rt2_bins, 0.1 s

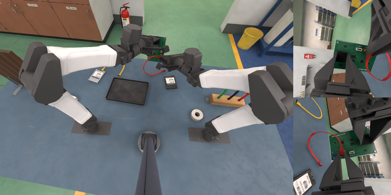R 414 -38 1019, 81 52 -28, 34 -3 94, 13. L 449 -14 1084, 86 -40 -31, -33 3 -94, 29. Camera -94 4 1478, 49 3 -87, 7 -100 0

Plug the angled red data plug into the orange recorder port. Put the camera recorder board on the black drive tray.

0 128 128 127 126 118 128 245 128 128 128 128 128 128 189
